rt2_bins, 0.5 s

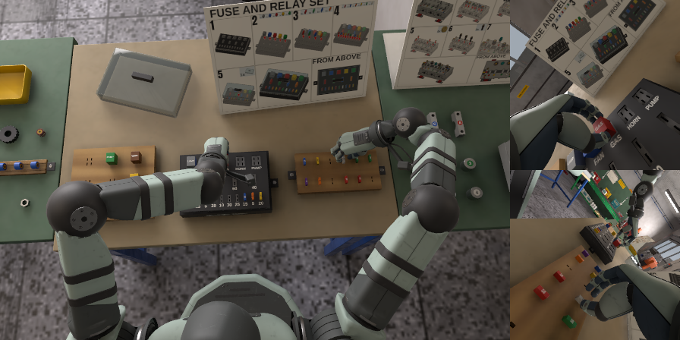R 503 -314 911, 0 8 -100, -1 100 8, 14, tips 13 26 104, 20 52 105, 5 53 105, -8 34 55. L 504 2 935, 2 -4 -100, -100 -1 -2, 20, tips 12 -23 104, 20 -56 105, 5 -56 105, -8 -36 47. Base. Camera 159 -68 1897, 31 -1 -95, -4 -100 -1

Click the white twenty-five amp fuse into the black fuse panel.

0 128 128 118 128 128 128 211 128 128 128 128 128 128 128 128 128 128 128 128 126 128 118 128 128 128 238 128 128 128 128 128 128 128 128 128 128 128 128 128 128 128
